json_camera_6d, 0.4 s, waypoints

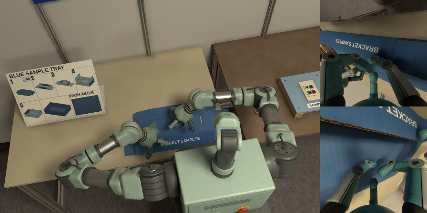R 65 93 1513, -45 54 71, -88 -39 -27, 9, tips 0 0 146, 16 9 108, -17 9 108. L 2 161 1439, 54 22 81, -66 71 24, 15, tips 0 -9 141, 16 -9 108, -17 -9 108. Base. Camera 1335, -8 -54 -84
{"right": {"position": [0.065, 0.093, 1.513], "rotation": [-0.133, 0.747, -0.652, -0.881, -0.390, -0.267], "gripper": 0.009, "thumb": [0.000, 0.000, 0.146], "index": [0.016, 0.009, 0.108], "middle": [-0.017, 0.009, 0.108]}, "left": {"position": [0.002, 0.161, 1.439], "rotation": [0.523, 0.664, -0.534, -0.658, 0.713, 0.242], "gripper": 0.015, "thumb": [0.000, -0.009, 0.141], "index": [0.016, -0.009, 0.108], "middle": [-0.017, -0.009, 0.108]}, "base": [0.000, 0.000, 0.000]}

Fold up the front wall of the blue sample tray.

{"right": {"position": [0.070, 0.101, 1.521], "rotation": [-0.135, 0.740, -0.659, -0.888, -0.385, -0.251], "gripper": 0.029, "thumb": [0.000, -0.029, 0.156], "index": [0.016, 0.009, 0.108], "middle": [-0.017, 0.010, 0.108]}, "left": {"position": [0.001, 0.159, 1.445], "rotation": [0.529, 0.662, -0.530, -0.657, 0.715, 0.237], "gripper": 0.012, "thumb": [0.000, 0.004, 0.149], "index": [0.016, -0.010, 0.109], "middle": [-0.017, -0.010, 0.109]}, "base": [0.000, 0.000, 0.000]}
